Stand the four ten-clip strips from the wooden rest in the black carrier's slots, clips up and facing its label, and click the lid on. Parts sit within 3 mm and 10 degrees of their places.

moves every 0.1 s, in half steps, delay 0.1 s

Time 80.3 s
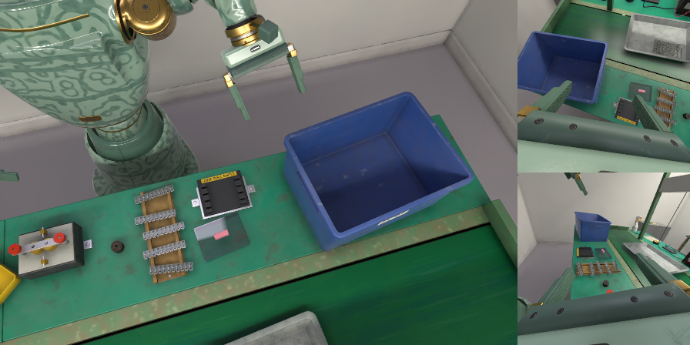C565 R375673317599517499505462408110e285702367 L511645354539577449411518459110e505613452

hold
B500503502
B499511506
L503500501 B499522512
B498533517
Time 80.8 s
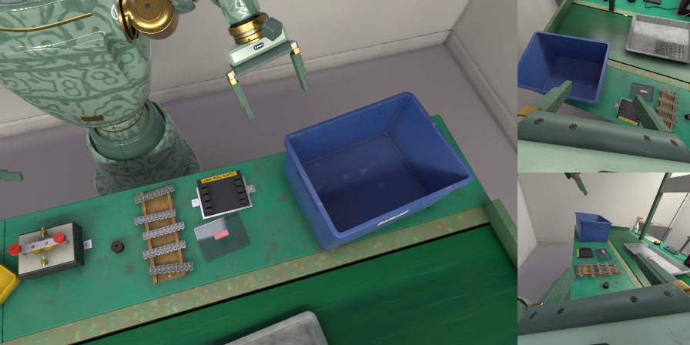C565 R381673318599516501507462408110e291702366 L517644357540577450411518457110e510613455

B498541521
B497546524
B497548525
B497547525
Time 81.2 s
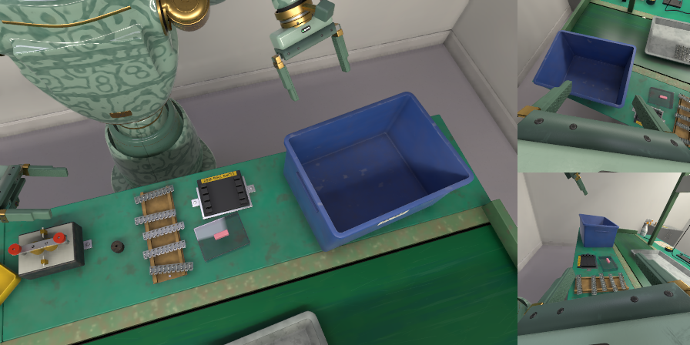C565 R409673322598517508514462409110e315702363 L541645371543577453415518451110e527613468

R498498501 B497544524
B497538520
B498529515
B499518510
